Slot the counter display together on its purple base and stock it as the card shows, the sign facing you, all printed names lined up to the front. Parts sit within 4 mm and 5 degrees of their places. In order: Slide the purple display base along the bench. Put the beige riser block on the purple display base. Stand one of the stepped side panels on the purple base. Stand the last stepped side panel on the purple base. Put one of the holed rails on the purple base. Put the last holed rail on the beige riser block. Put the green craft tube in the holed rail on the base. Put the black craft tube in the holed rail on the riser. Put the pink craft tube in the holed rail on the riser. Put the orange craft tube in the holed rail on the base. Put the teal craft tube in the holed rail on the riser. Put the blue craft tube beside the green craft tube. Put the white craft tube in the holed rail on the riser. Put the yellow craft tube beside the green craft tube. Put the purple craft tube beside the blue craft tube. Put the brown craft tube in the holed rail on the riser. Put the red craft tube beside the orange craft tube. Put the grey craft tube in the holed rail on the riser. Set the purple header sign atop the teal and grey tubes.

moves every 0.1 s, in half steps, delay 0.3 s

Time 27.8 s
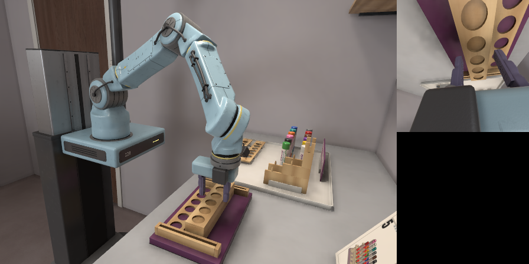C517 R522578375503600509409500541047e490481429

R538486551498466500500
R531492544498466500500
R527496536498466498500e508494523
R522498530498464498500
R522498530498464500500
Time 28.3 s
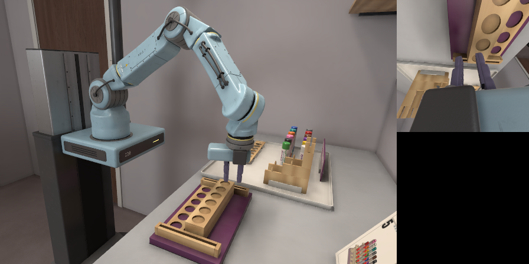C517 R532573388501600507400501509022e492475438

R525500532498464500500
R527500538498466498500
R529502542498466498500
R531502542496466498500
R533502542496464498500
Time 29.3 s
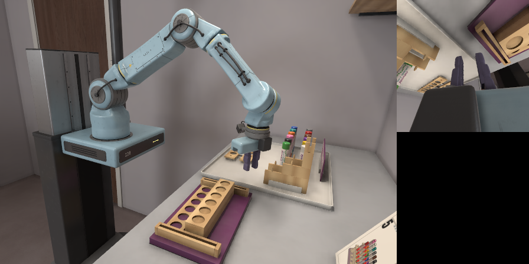C517 R547573409499600503417501444022e496474448

R533504544498466500500
R531504540498468498500
R527502538498468498500
R520500529498476498500
R513500519498486498500
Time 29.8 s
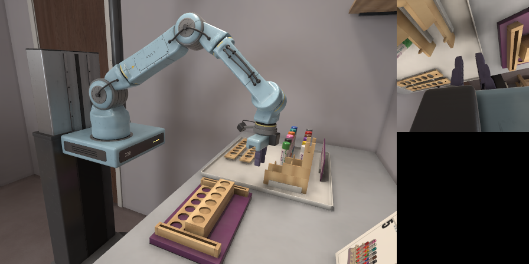C517 R556574421499600501440501420022e498476453

R507500508498494500500
R502500502500498500500
hold
hold
hold
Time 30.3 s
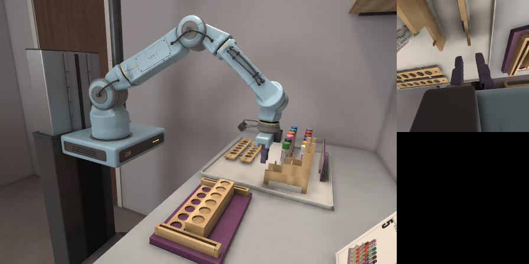C517 R560575426500600500454500411022e500477456

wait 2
R510506493
R519512485500498502500
R530526474
R538534469500500502500
R530542476
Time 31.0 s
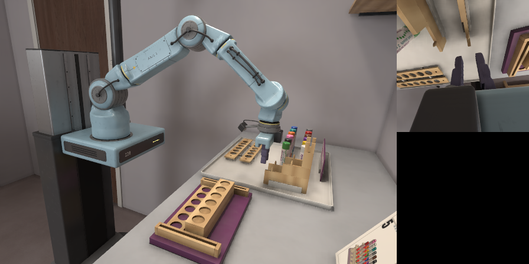C517 R561575426500600500454500411022e500477455

R517544485
R506532494
R500520496
hold
hold
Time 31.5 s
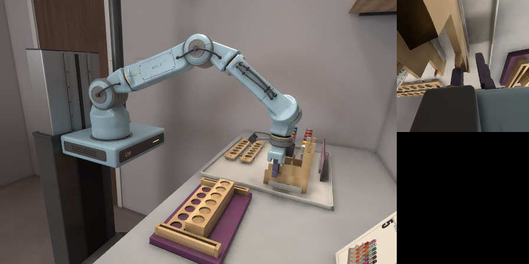C517 R568584420498600500455499411022e506491450

R500504500
R500504500502500502478
hold
hold
hold
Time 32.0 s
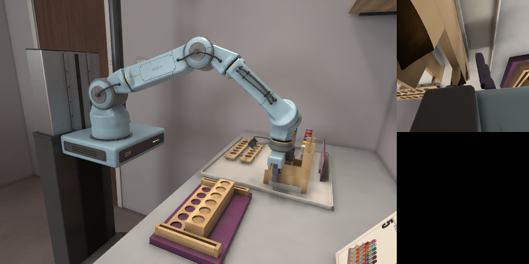C517 R569587419499600500455500411022e507493450

hold
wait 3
R500496502
R500486502
R500466500
R494452496
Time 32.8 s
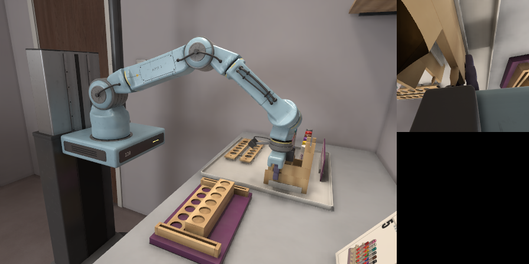C517 R569587419499600500455500411005e507493450

R464454473500498498500
R432464447
R417472434
R417474434
R419478436498500500500
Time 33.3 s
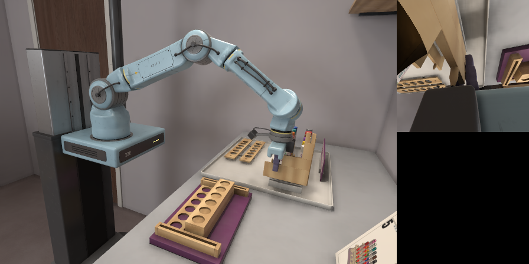C517 R565578417499600500455500411005e503486449

R415480434
R415482434500498500500
R415484434500498500500
R413484432
R415484434
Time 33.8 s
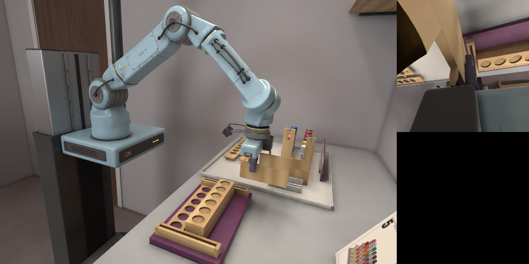C517 R542571399500600500455500411005e490472439

R417486434
R415486432498498498500
R415484434
R415484434
R415490434
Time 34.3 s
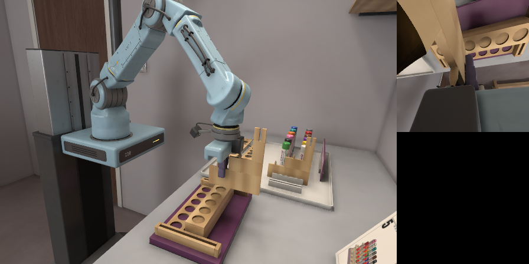C517 R518567380500600500456500410005e476465429

R417500436
R427526443
R443550456500498500500
R468554474
R489540491498500498500
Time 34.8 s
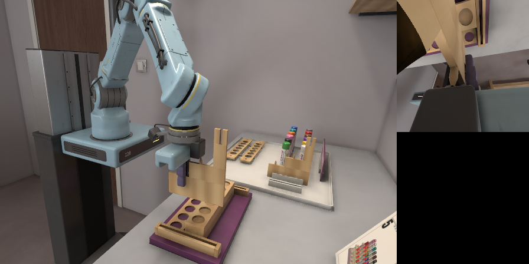C517 R495564363501600500457500410005e462463419

R498522498
hold
hold
hold
hold
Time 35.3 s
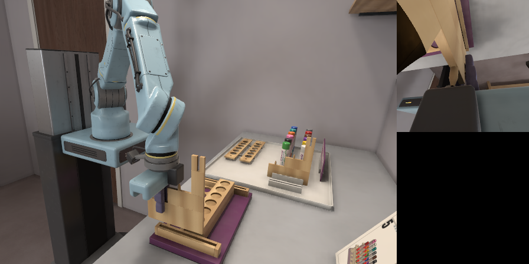C517 R487575356501600499458500409005e460469411

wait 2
R510500497500500498500
R520502494500500496500e512508499
R527504492500498496500e514512497
R533506489498498494500
R525510490
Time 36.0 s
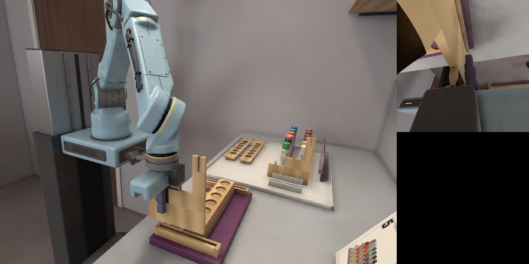C517 R488575356503600499458500409005e460469411

R515512493
R506510498
R502506500
R500502500
R498504498
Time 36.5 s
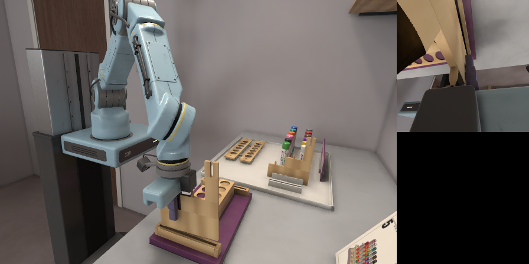C517 R494578354505600498459501409005e463473409

R498504496
R498504496
hold
R498506500
R500506504
hold
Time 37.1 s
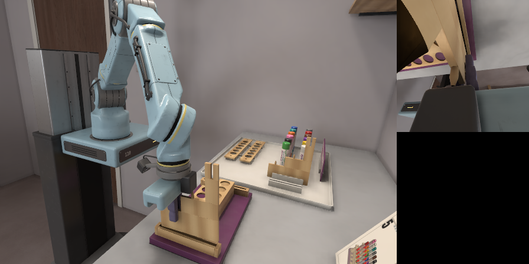C517 R494578353505600499458501409005e463473409

R496508502
R494508500
R492510501
R492512501
hold
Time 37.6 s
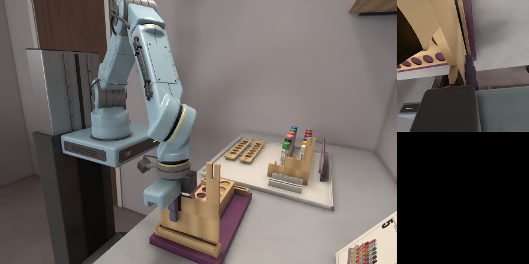C517 R494578354505600498459500409005e463473409

hold
hold
hold
R498506502
R500512502502500502500
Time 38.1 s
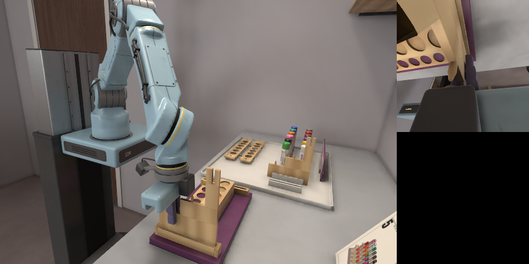C517 R493580353506600498458500409005e463474408

R500518502504500504500
R500518502504500506500
R502514502502500506500
R502512502502500504500
R502508502502500502500
hold
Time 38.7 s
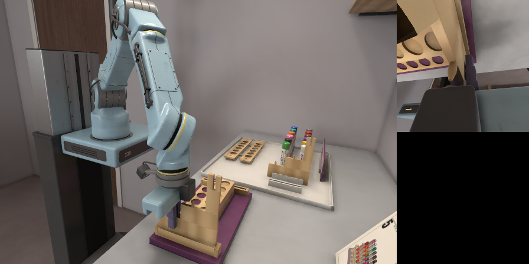C517 R493582353503600499458501409005e464476407

hold
R502502502502500502514
R502502502502500502510
hold
hold
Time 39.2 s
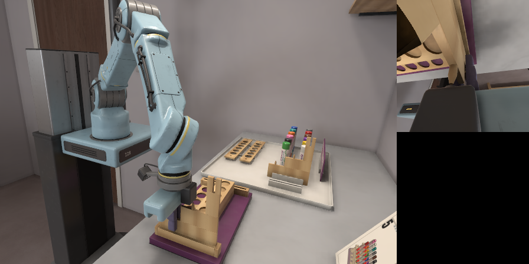C517 R494584353501600500458500409005e465477407

hold
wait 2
R500502498
hold
hold
R500502500
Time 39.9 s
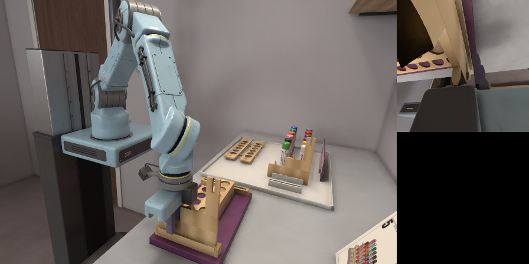C517 R494584354501600500458501409016e466478407

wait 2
R500498504
R502490506
R502466504
R500442502
R500420500
R504414506500500500506
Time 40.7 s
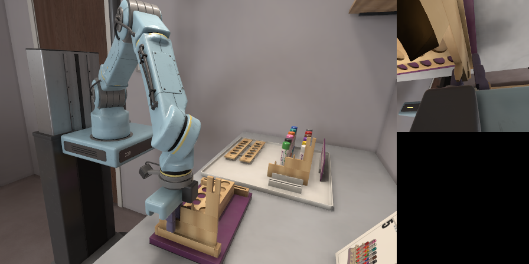C517 R494582354501600501458501409016e466477408

R529436536
R557462568
R572480583
R571488583
R571496587500502500500
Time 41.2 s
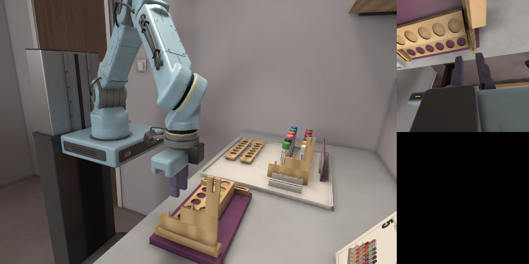C517 R498563360501600500458501409022e464466416

R571504585
R571512583502502500500
R571516585
R571520585
R571520583500502500500
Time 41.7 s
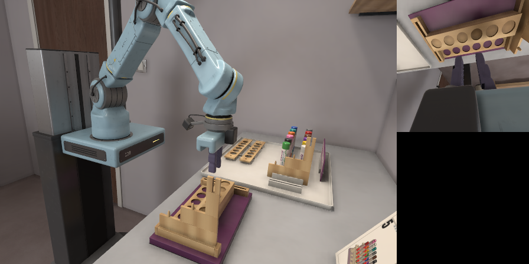C517 R518562383501600500457500410022e473461430

R571520583
R569518583
R569520583
R571520583500502500500
R571520583
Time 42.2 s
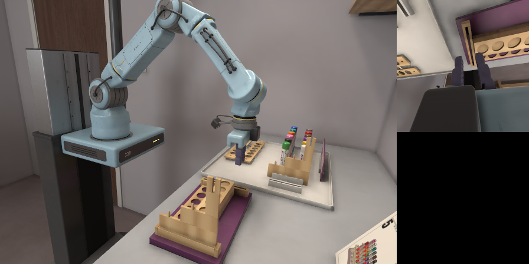C517 R538567406500600500456500410022e485464442

R571520585
R568518581
R562516574500502500500
R549514558
R531510538
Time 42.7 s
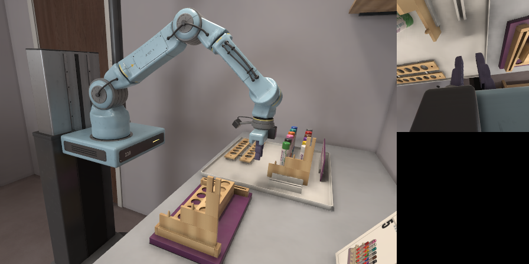C517 R557572429500600500455500411022e496472455

R513502515
R502500504
hold
hold
hold
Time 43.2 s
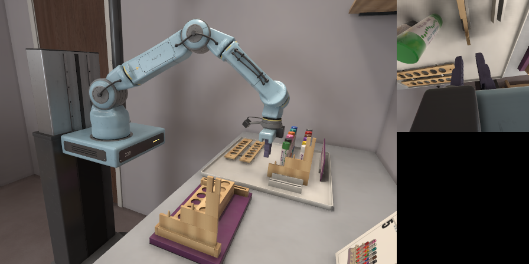C517 R567575440500600500454500411022e503478463

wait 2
R510506493
R521512484500500502500
R534524471
R539534465500498502500
R532542473
R519542487
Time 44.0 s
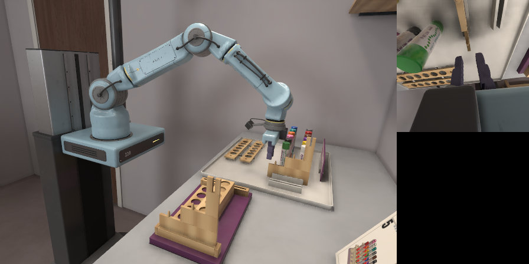C517 R570577438499600500454500411022e504481462

R506532494
R500520494
hold
R500504500
hold
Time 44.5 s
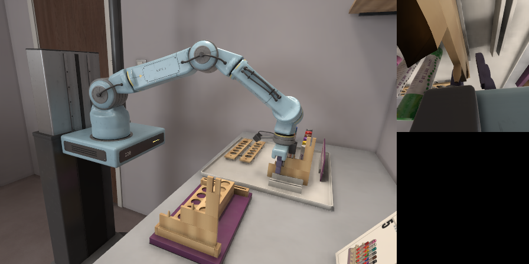C517 R575586432499600500455499411022e510494457

R498504500502500502478
hold
hold
hold
hold
hold
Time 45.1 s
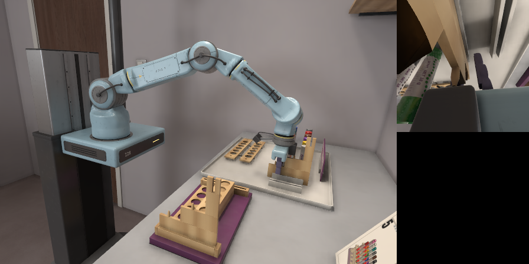C517 R575587432499600501455500411014e510495457

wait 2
R500496502
R500486502
R500466500
R494454498
R461466487
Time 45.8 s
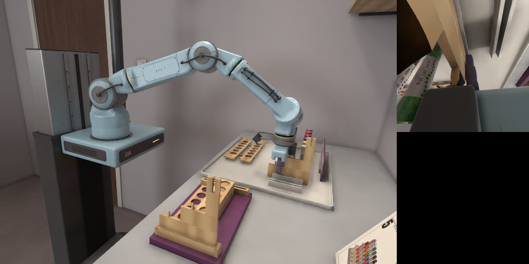C517 R575586432499600501455500411005e510495457

R426486476498500498500e464432497
R410492471e459432491
R410492471500498500500e459438485
R409494469e458444481
R408496471500498500500e456448479
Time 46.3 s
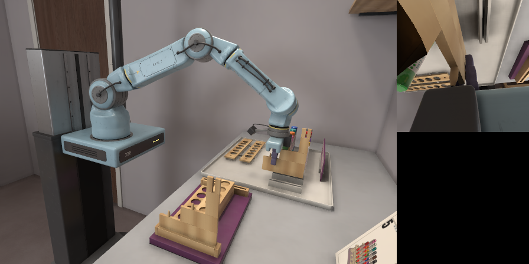C517 R567579429499600500455500411005e504483456

R408494471e454452477
R408494471498498500500
R410494471498498498500
R410494471
R412494471500498500500
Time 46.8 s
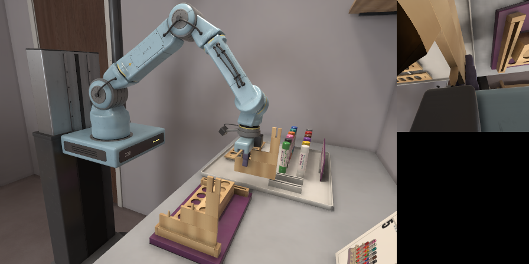C517 R541577421500600500457500410005e492468451

R420496474
R440496480
R465496489
R484500495
hold
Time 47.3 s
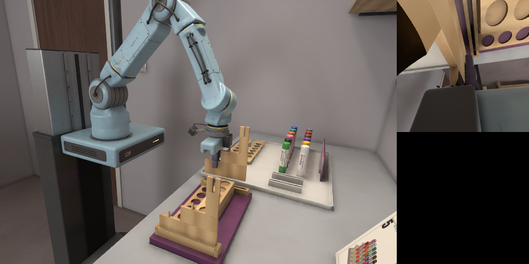C517 R517576414501600499458500409005e479458444

R500500498
hold
hold
hold
hold
R508500495500500498500
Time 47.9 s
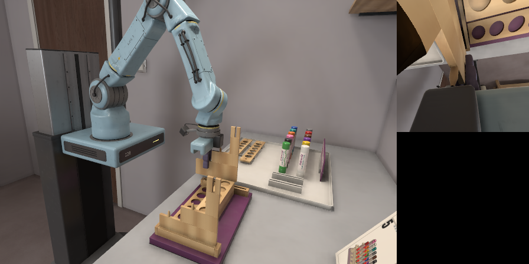C517 R512575412501600500458500409005e477457443

R517500491498500496500
R527502486498500494500
R531504486497500492500
R523510488
R514512493
R508510497
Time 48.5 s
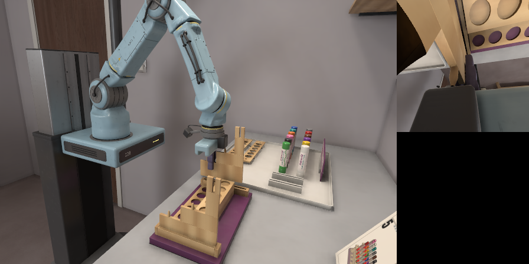C517 R517576410504600498458500409005e478458442

R502506500
R500502500
R498502498
R498502496
R498500496
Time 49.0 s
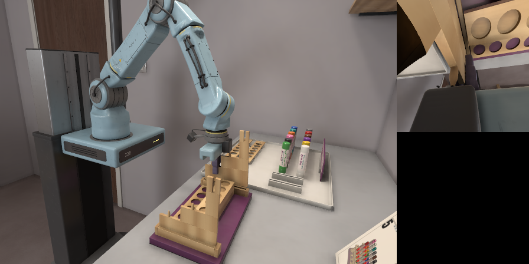C517 R519578408505600498458500409005e480461440

R500500498
R500502502
R500502504
R500502504
R498502502
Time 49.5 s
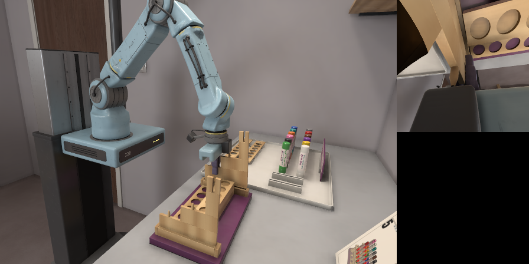C517 R519578408505600498458501409005e479461440

R496504500
R496504500
R498504500
hold
hold
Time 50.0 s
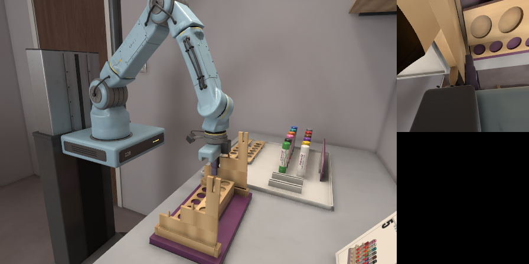C517 R519579408505600498458500409005e480461440

hold
R500504500
R500512500500500502500
R500516498502500504500
R502516498502500506500
R502512498502500506500
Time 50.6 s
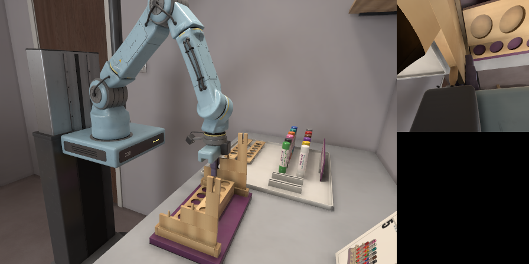C517 R518580409505600498458500409005e480462439

R502508498
R502504500500500502500
hold
hold
R500502498500500500514
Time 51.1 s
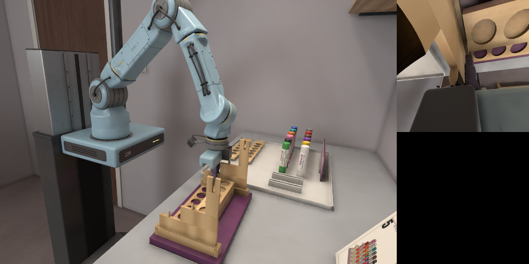C517 R519583408501600500458500409005e483465438

R500502498500500498510
hold
R500500500500500500500
hold
hold
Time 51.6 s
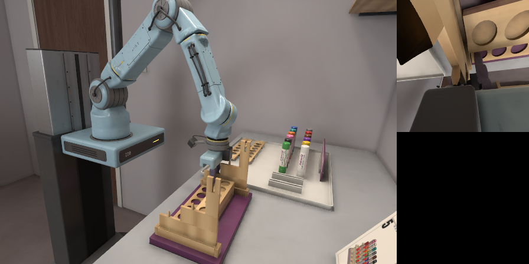C517 R519584408501600500458500409020e483465438

R500500498500500500507
hold
hold
R500496504
R502488506
R502466506
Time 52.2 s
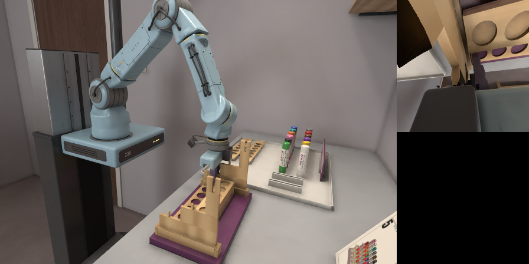C517 R519584408501600500458501409016e483465438

R500442502
R500420500
R502416504500502500532
R514452531500516500500
R529496560500530500500
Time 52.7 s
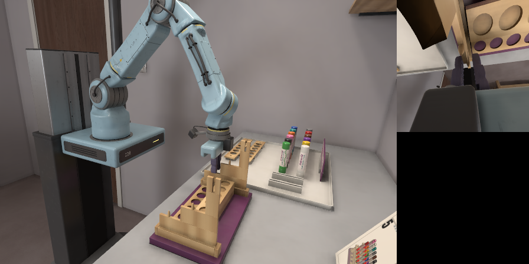C517 R519574409501600500458500409016e480461441

R538516573500534502500
R538516577502536500500
R536516574502538500500
R536516574500538500500
R536514575500536500500
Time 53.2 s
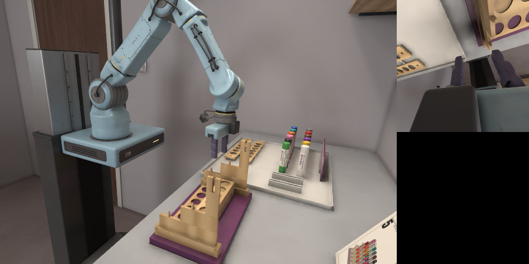C517 R526567422501600500439500421048e480455453

R534514574502536500500
R536516574502536500500
R536516574500536500500
R536514574500536500500
R536514574502536500500
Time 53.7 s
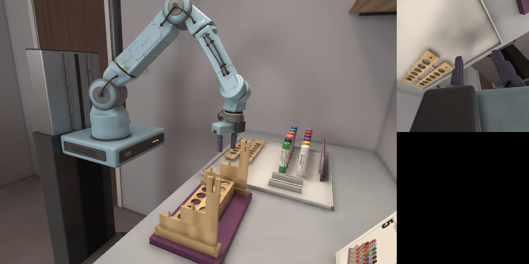C517 R535571442501600500415501448048e488458468

R536514572502536500500
R534514574500536500500
R536514575500538500500
R536516575500538500500
R536516572502536500500
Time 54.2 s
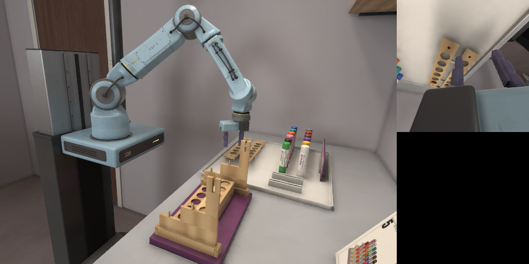C517 R546575463500600500402500480048e494464485

R536514574502536500500
R536514574500536500500
R534514574500536500500
R534514572502536500500
R531514564502532500500
